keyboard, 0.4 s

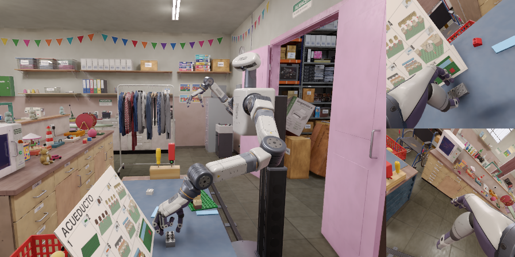R 19 70 1882, 0 100 0, -100 0 -7, 96, tips 15 -12 123, 21 106 124, 4 106 125, -13 107 122, -28 104 102. L -81 463 772, 0 100 0, 99 0 14, 42, tips 15 -19 125, 23 -76 126, 6 -75 125, -10 -40 66, -22 -39 60. Base. Camera 522, 0 13 99, 100 0 0

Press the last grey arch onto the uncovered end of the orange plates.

L> d1 f20 x4 thumb 0 -3 0 index 0 2 0 middle 0 1 0 ring 0 1 0 little 1 0 0
